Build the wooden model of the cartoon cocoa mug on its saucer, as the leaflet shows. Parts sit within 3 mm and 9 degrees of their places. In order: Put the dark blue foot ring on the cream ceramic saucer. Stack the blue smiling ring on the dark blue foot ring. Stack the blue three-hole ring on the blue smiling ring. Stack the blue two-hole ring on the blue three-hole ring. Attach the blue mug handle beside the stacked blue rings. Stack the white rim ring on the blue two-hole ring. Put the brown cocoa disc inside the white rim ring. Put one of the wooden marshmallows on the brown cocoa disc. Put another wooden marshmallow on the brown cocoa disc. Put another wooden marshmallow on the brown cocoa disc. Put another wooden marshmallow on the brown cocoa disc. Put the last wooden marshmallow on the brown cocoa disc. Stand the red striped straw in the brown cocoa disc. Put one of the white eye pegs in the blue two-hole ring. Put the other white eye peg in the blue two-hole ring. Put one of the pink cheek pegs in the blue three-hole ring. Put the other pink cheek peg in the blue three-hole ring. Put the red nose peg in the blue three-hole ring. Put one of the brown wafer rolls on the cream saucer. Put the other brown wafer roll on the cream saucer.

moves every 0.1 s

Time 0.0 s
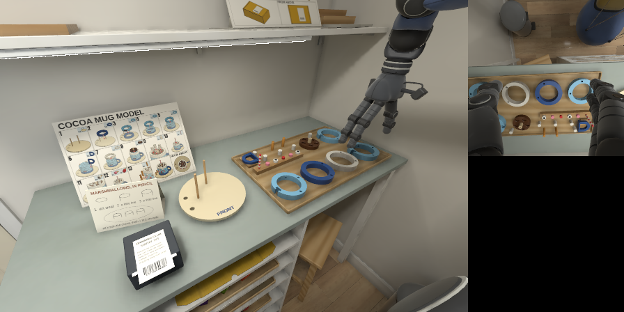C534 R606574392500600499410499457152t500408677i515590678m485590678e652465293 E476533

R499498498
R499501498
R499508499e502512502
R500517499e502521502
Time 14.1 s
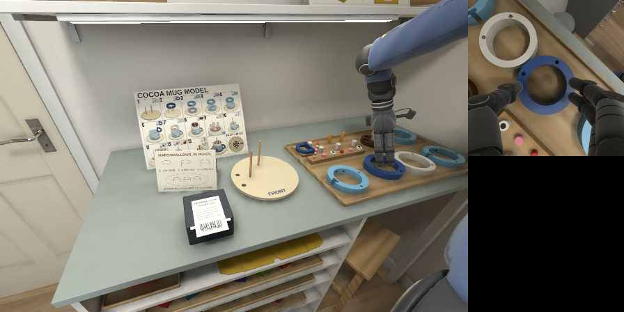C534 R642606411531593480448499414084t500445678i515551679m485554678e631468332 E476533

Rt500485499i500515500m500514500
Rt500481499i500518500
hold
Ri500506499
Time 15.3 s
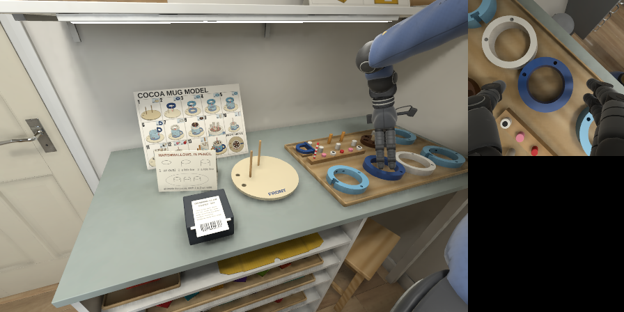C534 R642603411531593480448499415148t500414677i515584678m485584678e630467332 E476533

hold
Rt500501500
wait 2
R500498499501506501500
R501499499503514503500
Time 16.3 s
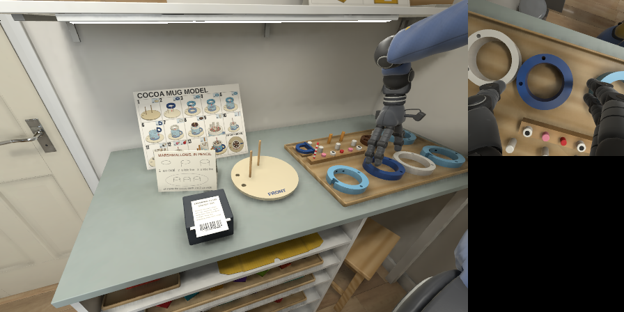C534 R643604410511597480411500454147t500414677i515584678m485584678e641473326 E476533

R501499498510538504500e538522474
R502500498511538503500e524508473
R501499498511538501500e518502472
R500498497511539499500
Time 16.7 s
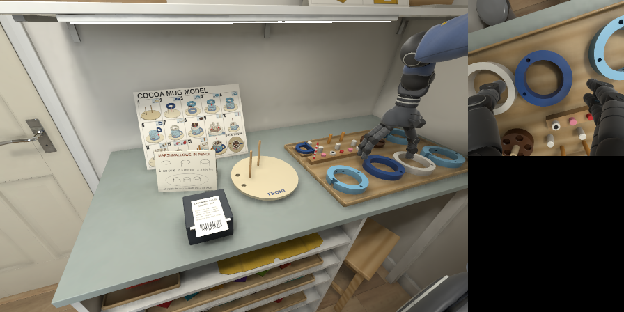C534 R643604411499600493401500510147t500414677i515584678m485584678e653477314 E476533

R500499497511538498500
R501500497510538497500
R500499498509538495500e515514487
R499499499508538493500
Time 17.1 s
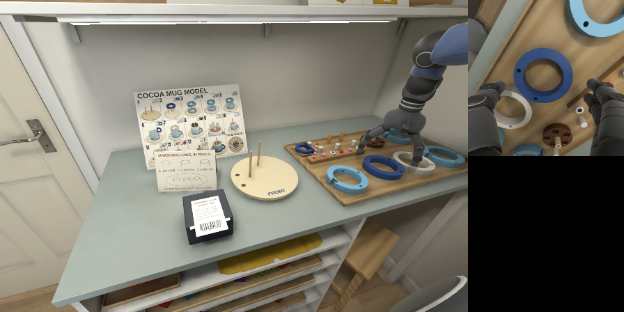C534 R643605411505600506423500564147t500414677i515584678m485584678e663484303 E476533

R498498498507538491500
R499499498507538491500
R500499499505538490500
R500499499503538490500e483497532
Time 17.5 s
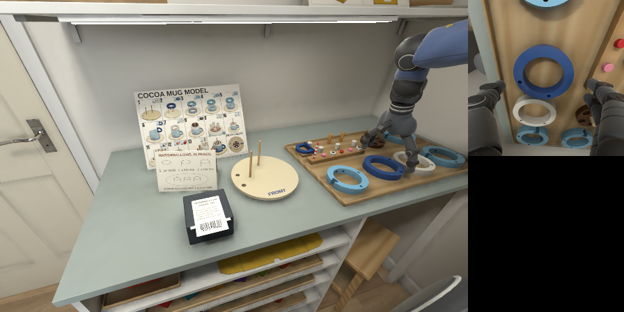C534 R644605411523597507470501596147t500414677i515584678m485584678e662485308 E476533

R499499500502535490500
R499499500501532491500
R499499499500524493500e474489532
R500499499500516495500e471482525
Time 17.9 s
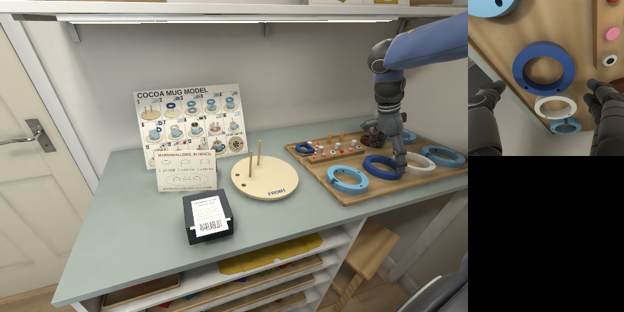C534 R644605411536593495513501599147t500414677i515584678m485584678e652481321 E476533

R499498498500508497500
R499498498
hold
hold
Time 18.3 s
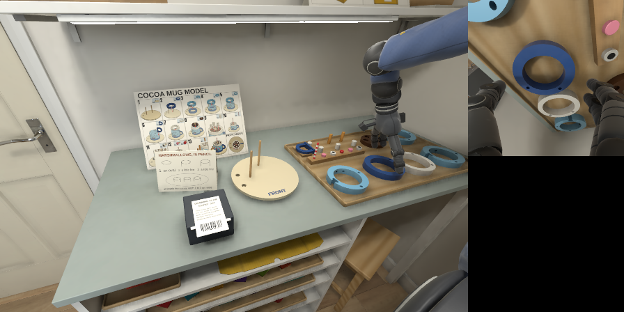C534 R644605411537593493517500599147t500414677i515584678m485584678e648478324 E476533

R494501495e491493503
R489504492e485487504
R491510493500500500500e492496506
R497515497e502508508
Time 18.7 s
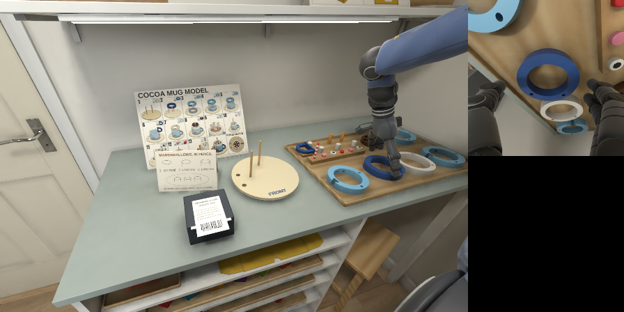C534 R642608409537593493517501599147t500414677i515584678m485584678e644474325 E476533

R501516499e505512508
R500512499e504510507
hold
R499499498
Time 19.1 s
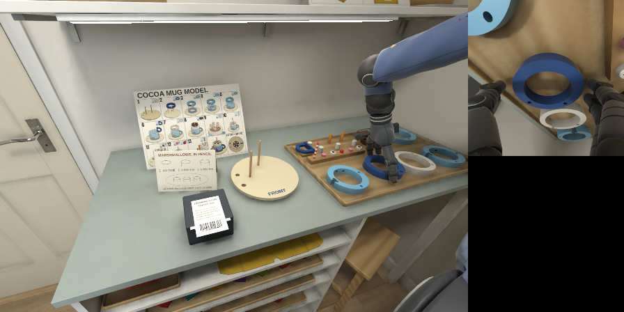C534 R641614408536593493517501598147t500414677i515584678m485584678e644476326 E476533

hold
hold
Rt500504500i500495500m500496500
R499498499t500512500i500488500m500489500
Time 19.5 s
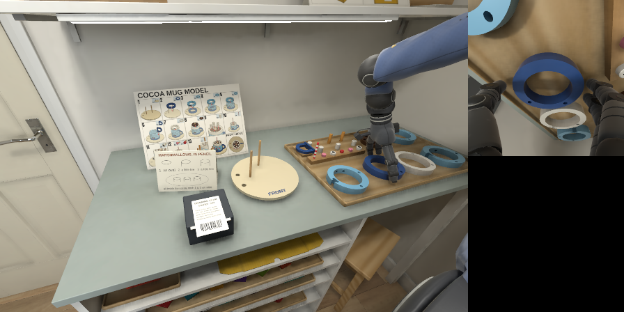C534 R642614408536593493517501599142t500417677i515581678m485582678e644476326 E476533

Ri500488500m500489500
Rt500509500i500488500m500489500
Rt500505500i500502500m500489500
Rt500499501i500496501m500498500
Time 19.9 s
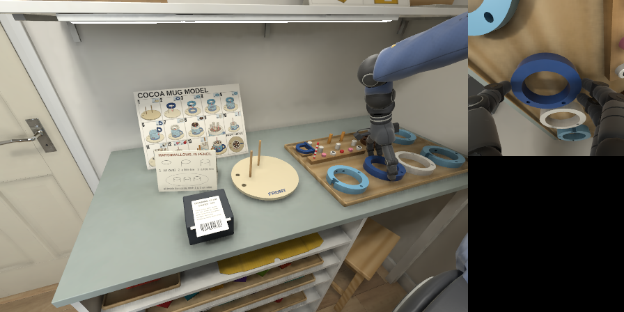C534 R642613408536593493517501599124t500425677i515573678m485570678e644476326 E476533

Rt500513503i500487502m500491502
Rt500510503i500488502m500494502
R500498499t500513501i500487501m500491501
R500490499t500514501i500487500m500490500
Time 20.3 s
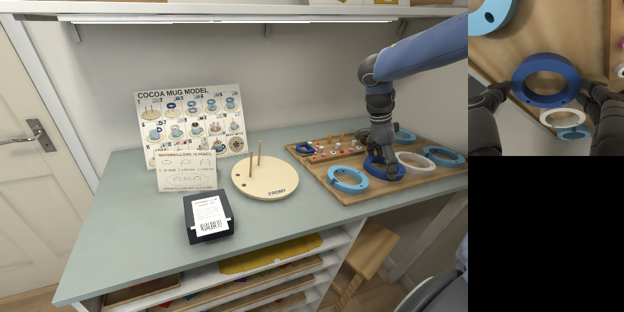C534 R642613409536593493517501598121t500426678i515571679m485569679e644476327 E476533

R500481498t500515501i500486500
R499477498t500514500i500484500m500493500
R499479498t500510499i500489500m500490500
R499486499t500509499i500492500m500490500
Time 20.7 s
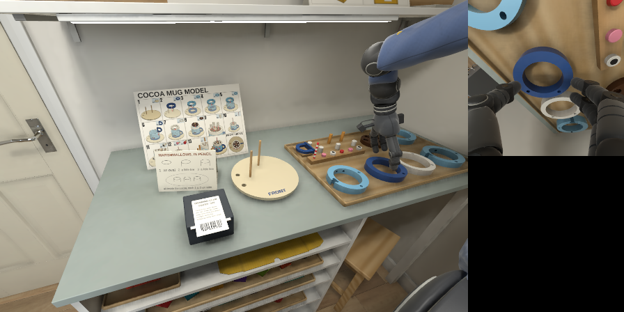C534 R642604409536593493517500599088t500444678i515553679m485555679e643472323 E476533

R500494499t500493498i500509499m500506499
hold
Rt500490499
hold
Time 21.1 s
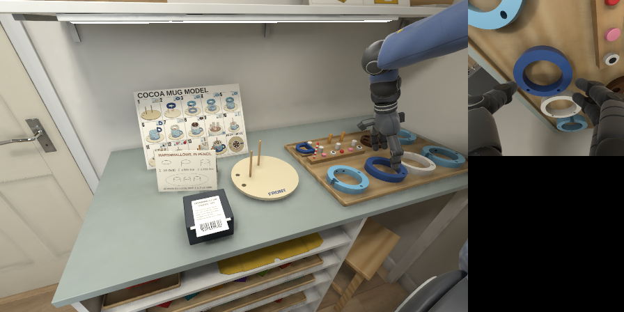C534 R642604408536593493517501599105t500436677i515563678m485563678e643472323 E476533

hold
Rt500497500i500504500m500504500
Rt500488500i500512500m500512500
Rt500483500i500519500m500518500
Rt500484500i500516500m500517500
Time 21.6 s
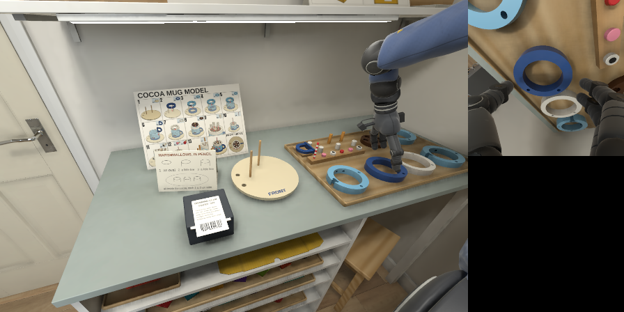C534 R642604408536593493517501599126t500425677i515574678m485574678e643472323 E476533

Rt500490500i500510500
Rt500495500
hold
hold
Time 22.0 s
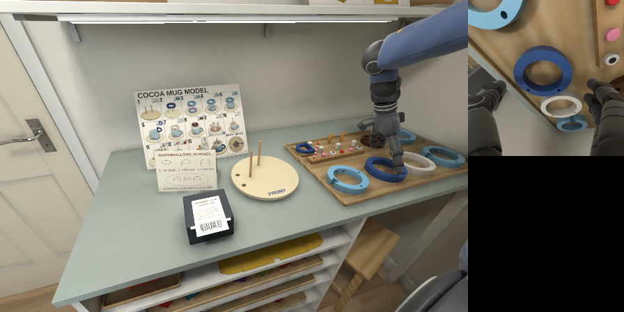C534 R642604408536593493517501599147t500415677i515584678m485584678e643472323 E476533

hold
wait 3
R500497499
R500492499e501497503
R499483498e501489503
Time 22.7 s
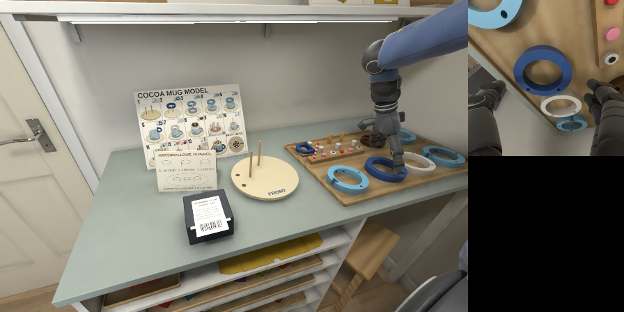C534 R642604408536593493517501599147t500414677i515584678m485584678e643472323 E476533

R499477498e501483503
R499477498e502483503
R499482499e502486505
R499490499e501493505
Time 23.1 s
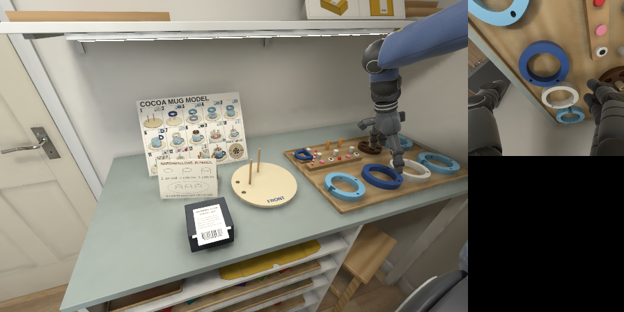C534 R642604408536593493517501599147t500414677i515584678m485584678e643472323 E476533

R500496499
hold
hold
hold
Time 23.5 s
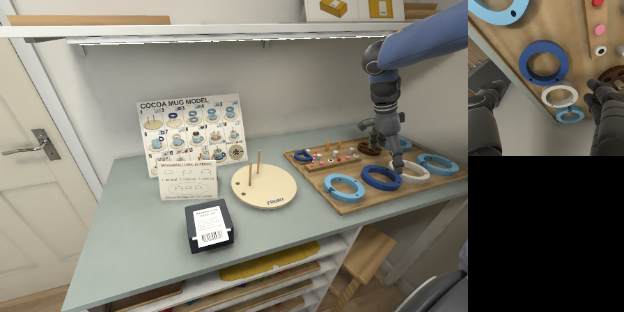C534 R642604408536593493517501599147t500414677i515584678m485584678e643472323 E476533

hold
B495501507
B485504523
B474507540
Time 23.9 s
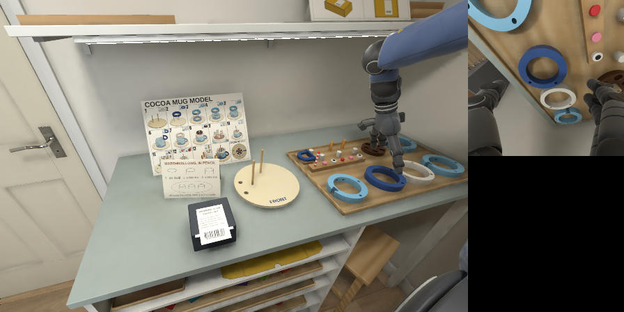C534 R642605408536593493517501599147t500414677i515584678m485584678e643472321 E476533

B466508550
B465508551
B470508546
B480506531
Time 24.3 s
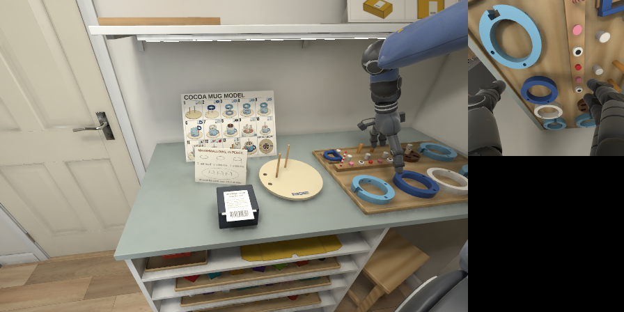C534 R642603409537593493517500599147t500414677i515584678m485584678e643472324 E476533

hold
hold
hold
hold
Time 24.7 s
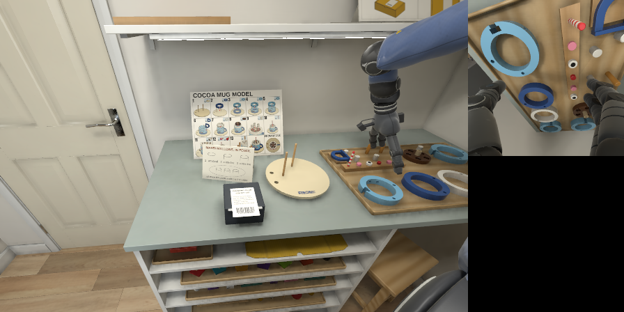C534 R642605409536593493517501599147t500414677i515584678m485584678e643472323 E476533

hold
hold
hold
hold
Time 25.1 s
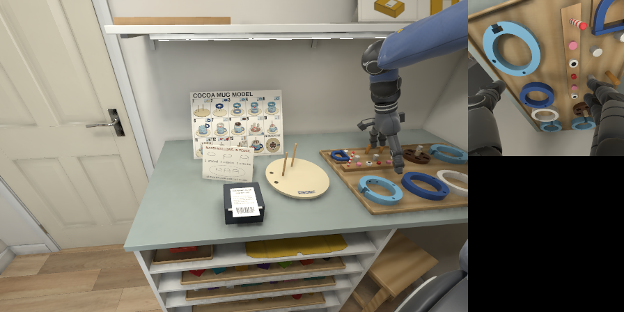C534 R642604409536593493517501599147t500414677i515584678m485584678e643472323 E476533

R493492499500494499500t500507500i500494500m500494500
R484486499501487499500t500513500i500488500m500488500
R471483499501477498500i500488500m500488500
R461485500501468498500t500508500i500488500m500489500
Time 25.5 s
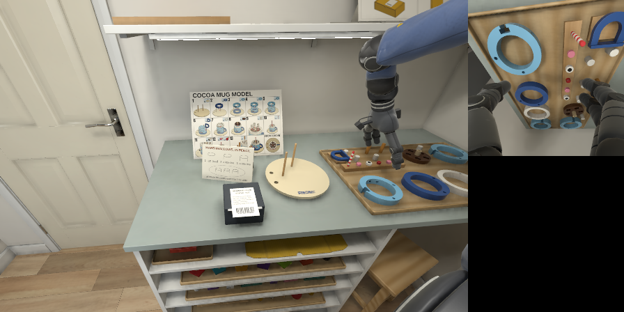C534 R635600409539592501497500600125t500425677i515573678m485574678e641468319 E476533

R456487501502463498500t500504500i500488500m500489500
R455490502502462498500t500504500i500495500m500490500e504493482
R454491502503461498500t500505500i500495500m500496500e508496481
R454492502503461499500t500508500i500497500m500497500e515503479
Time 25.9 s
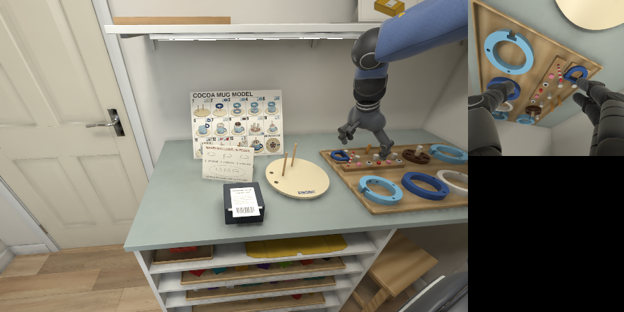C534 R616596410535590525444499583110t500431677i515564678m485563678e641463312 E476533

R454492501503460500500t500500501i500496500m500497500e523511478
R455493502503460500500t500510501i500488500m500487500e528517479
R454494503503460501500t500503499i500499500m500499500e532523481
R455496503503460501500i500499500m500499500e534529484
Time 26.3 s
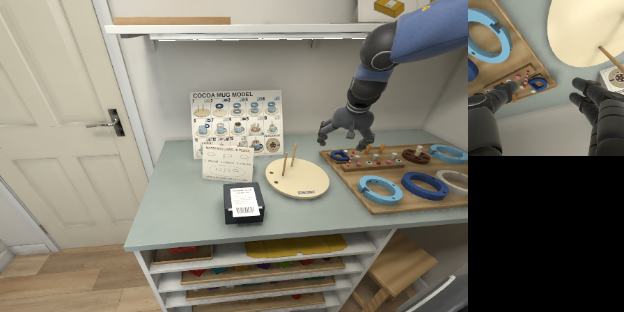C534 R596594412514589543407497537094t500439678i515556678m485555678e650467304 E476533

R454495503503459502500i500505500m500506500e535533486
R454496503503460502500m500503500
R455497504502460503500
R455497505502461503500
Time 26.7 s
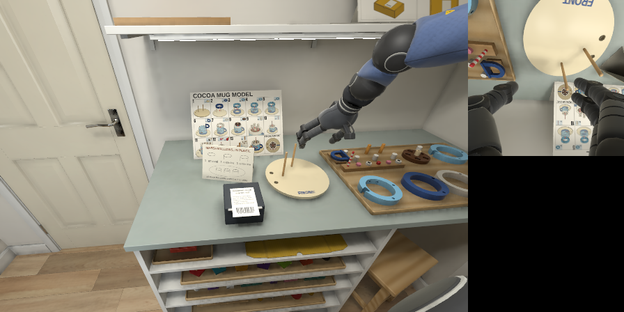C534 R577593413489587547401495485100t500438676i515560678m485560678e661479301 E476533

R458498505502463503500e518532511
R461498504501466503500e511526516
R471498503501474503500e507520515
R481499501500483503500e505515511
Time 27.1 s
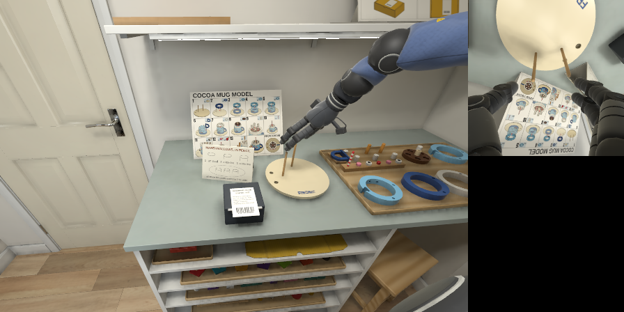C534 R558592414462586535425493434100t500438676i515561678m485560678e664488307 E476533

R490499500500491502500e504511506
Re504507502
hold
hold
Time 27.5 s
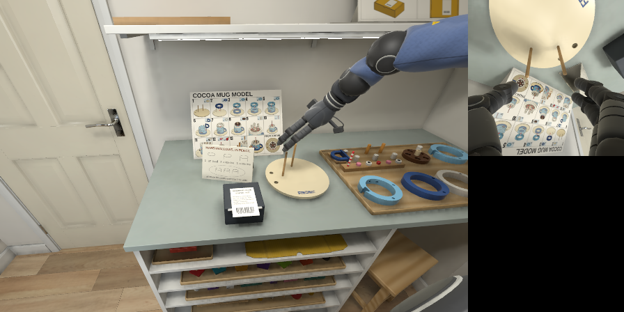C534 R556592414458585532431492428100t500438676i515561678m485560678e665489309 E476533

R501507499499500501500
R503517499
R503525499499500501500
R502530498
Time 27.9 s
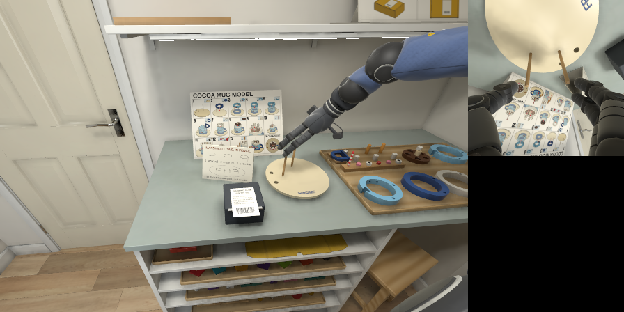C534 R557597415457585530431490429100t500438676i515561678m485560678e667494311 E476533

R500533498e506520511
R500533498500500500500e504519512
R499532498e504520513
R499529499e506520511
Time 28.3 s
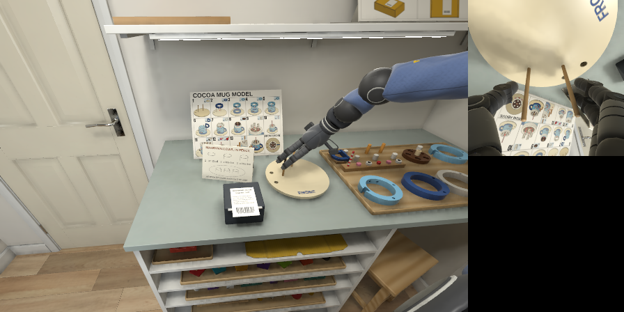C534 R557614414456585530431490428100t500438676i515561678m485560678e668501316 E476533

R500521499e504516508
R500513498e503511505
R499505498
hold
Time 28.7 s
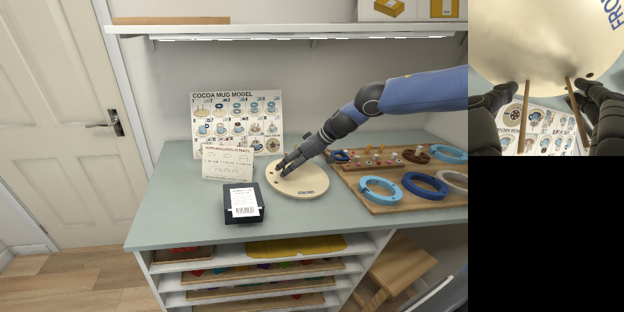C534 R557621414456585530431489428100t500438676i515561678m485560678e669506319 E476533

hold
hold
Rt500510500i500492500m500492500
Rt500514500i500488500m500489500
Rt500512500i500488500m500489500
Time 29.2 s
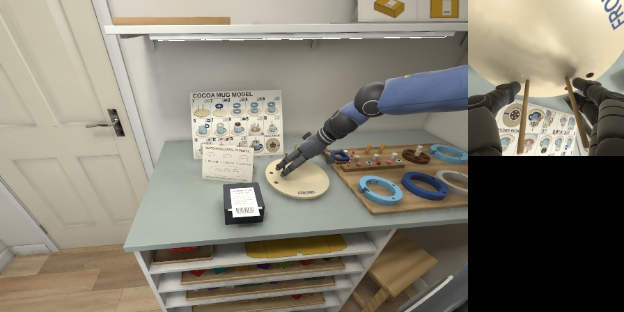C534 R557621414456585530431490429087t500445676i515555678m485555678e669506319 E476533

Ri500488500m500488500
Rt500509500i500501500m500489500
Rt500509499i500492499m500494499
Rt500521497i500483498m500489498
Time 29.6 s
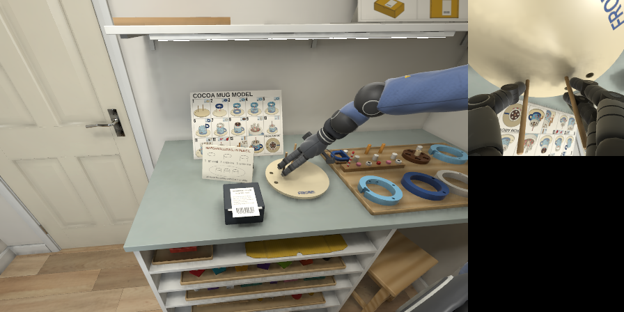C534 R557621414456585530431490429073t500452677i515552678m485544678e669506319 E476533

Rt500530493i500473496m500482496
R500498496500498500500
R502498491500495500500t500533492i500470495m500479496
R504499487501493500500i500474496m500478496
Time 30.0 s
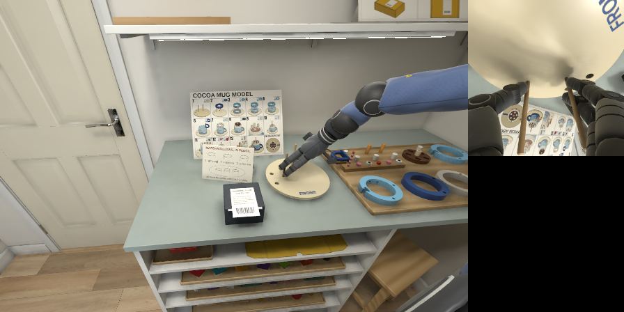C534 R558621413456585529432490427066t500455676i515546677m485542677e669505318 E476533

R505499485501491500500t500531492
R505499486501489501500t500521494i500480496m500483496
R506499487501489501500t500514497i500482497m500486497
R506499490501492501500t500477507i500508502m500515503
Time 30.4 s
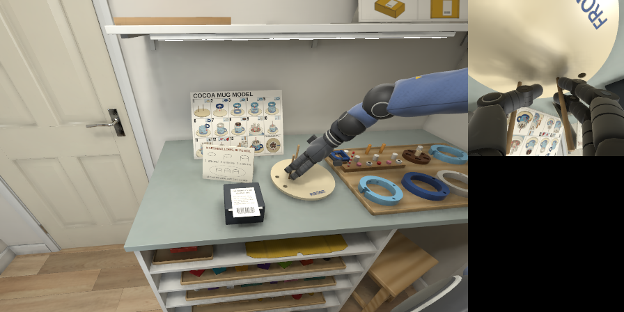C534 R560621407453585524441491420022t500483670i515530676m485525675e671503314 E476533

Ri500512503m500520504
Rm500520503
R500498499501499500500i500504501m500509501
R499498499t500498500m500499500
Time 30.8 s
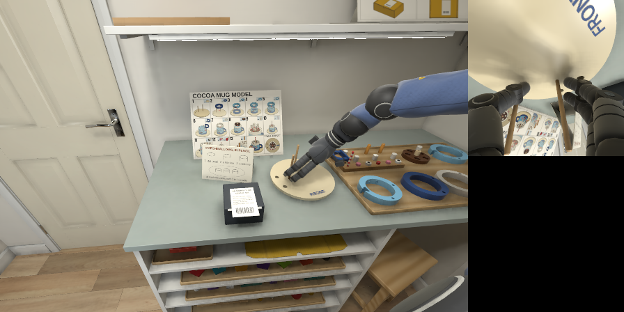C534 R561621406452585524444491418061t500459677i515541678m485545679e671503312 E476533

Rm500495499
R499499497
R498499493
R497498488500501500500
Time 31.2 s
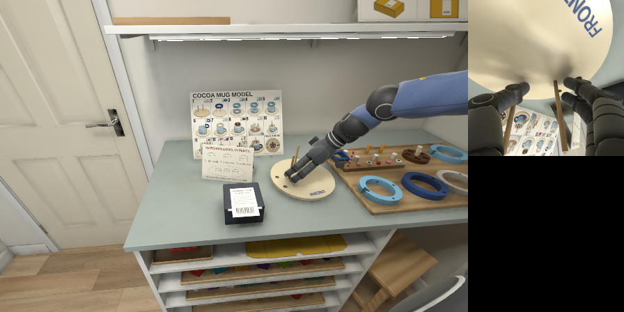C534 R560621405452585524444491418059t500459677i515541679m485541678e671503312 E476533

R497498486
R497498487
hold
R499499497
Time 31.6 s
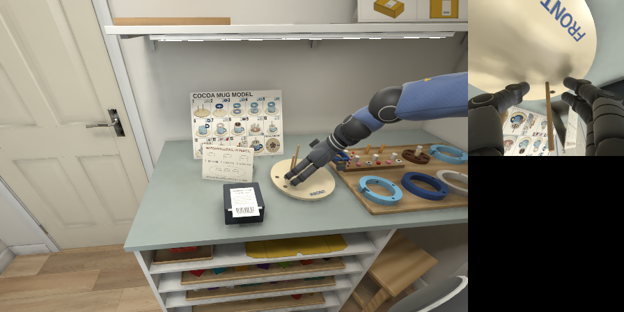C534 R560621401452585524443491418059t500459677i515541679m485541678e671501310 E476533

hold
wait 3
R500498499
hold
hold
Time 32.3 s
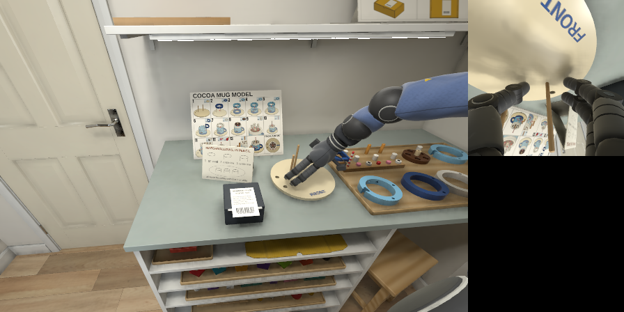C534 R560621401452585524443491418059t500459677i515541679m485541678e671501309 E476533

R498498493500501500500
R497498487
R497498486
R497499487
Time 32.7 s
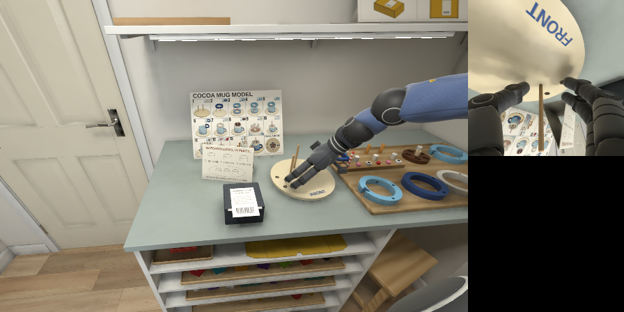C534 R559621397453585524442491419059t500459677i515540679m485541678e672500307 E476533

R498499492
R499499497
hold
hold
Rt500496500i500504500m500504500
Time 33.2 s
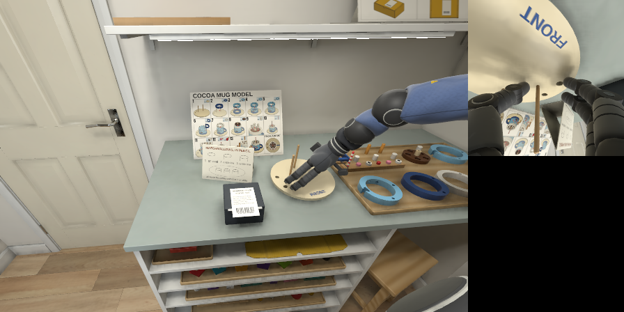C534 R559621395453585524442491419059t500459677i515540679m485541678e672500307 E476533

Rt500487500i500512500m500512500
Rt500480500i500520500m500520500
hold
Ri500510499
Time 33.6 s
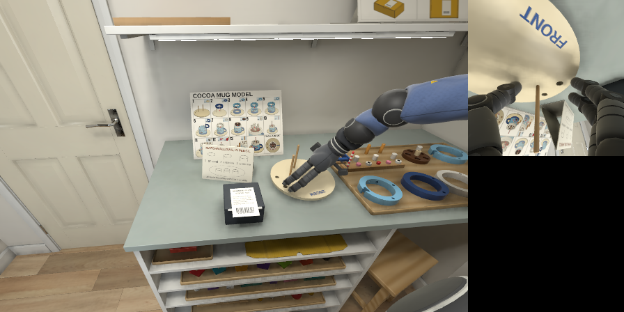C534 R559621395453585524442491419093t500441677i515557679m485557678e672500307 E476533

hold
R499496499
R499488498t500499500
R500478498
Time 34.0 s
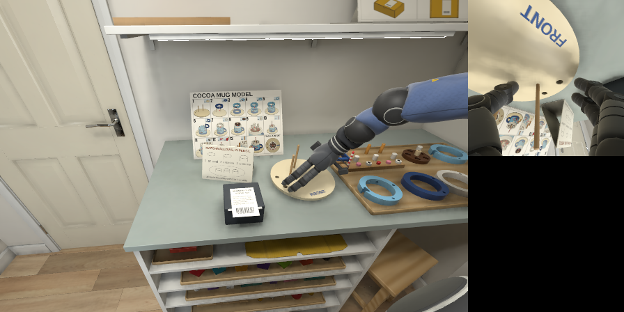C534 R559620395452585524442491419100t500438677i515561678m485560678e672499306 E476533

R500467498
R499458499501501500500e494478481
R499454499
R499457498
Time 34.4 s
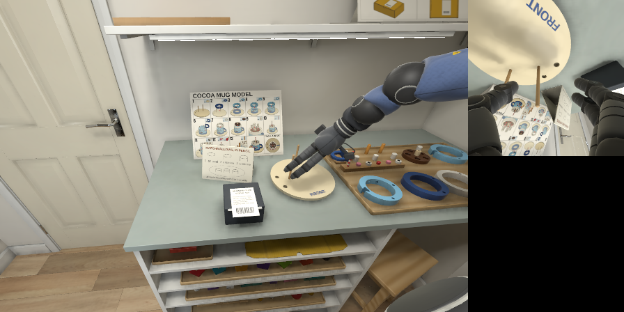C534 R559603395453585525442492419100t500438677i515561678m485561678e669489298 E476533

R499465499
R499475500
R500486500
hold
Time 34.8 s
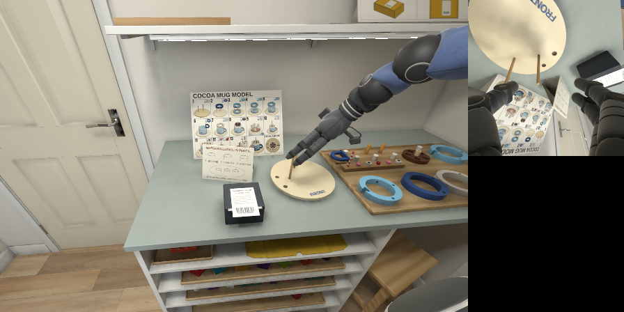C534 R559592395453585525442492419100t500438677i515561678m485561678e668485293 E476533

hold
R499499498
hold
hold
B500498500
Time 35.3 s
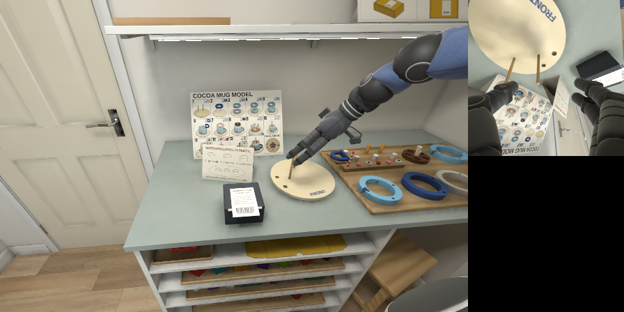C534 R559592395453584525442491419100t500438677i515561678m485561678e668485293 E476533

B502490503
B504481506
B506473509
B507467511
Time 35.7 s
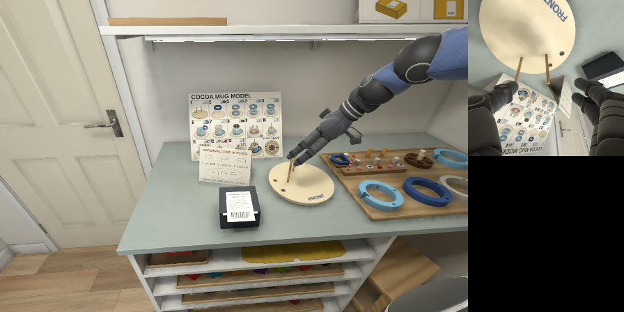C534 R559592396453584525442491419100t500438677i515561678m485561678e668486291 E476533

B508462512
B508462512
B507467510
B506473509
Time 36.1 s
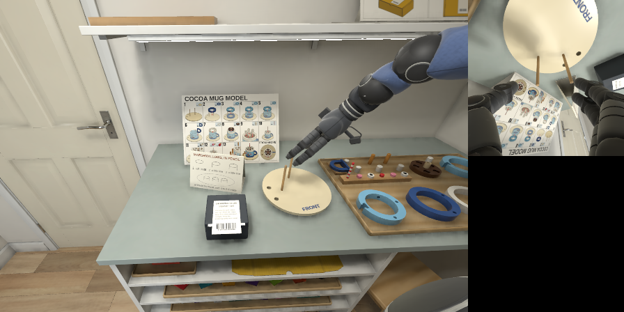C534 R558593395453584525442491419100t500438677i515561678m485561678e667485291 E476533

B504480506
B502490503
hold
hold
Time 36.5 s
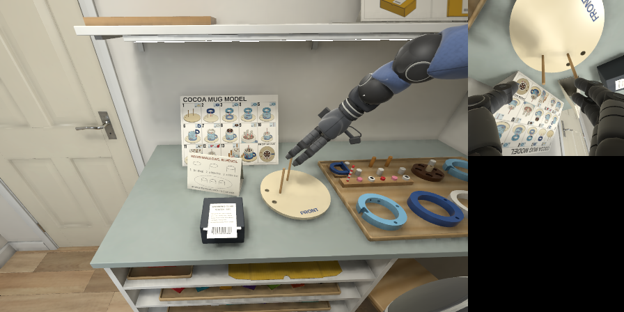C534 R558592395453584525442491419100t500438677i515561678m485561678e668485292 E476533

hold
hold
E499500
E486499
